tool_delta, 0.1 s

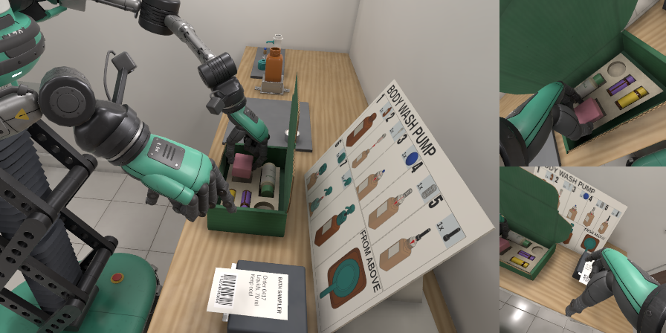R -71 347 385, 2 97 24, 100 1 -10, 72, tips 15 -12 123, 15 105 124, 6 44 75, -10 40 66, -21 39 60. L 4 480 680, -21 98 2, -97 -21 10, 25, tips 15 -19 124, 15 -73 125, 6 -45 63, -10 -42 56, -22 -41 51. Base. Camera 535, 2 59 81, 100 -4 0

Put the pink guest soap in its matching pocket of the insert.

R500500500500500500499t500500500i500500501m500500500r500500500l500500500 L501497505503501501485t501487498i502515497m500501501r500500500l500500500 B500500500
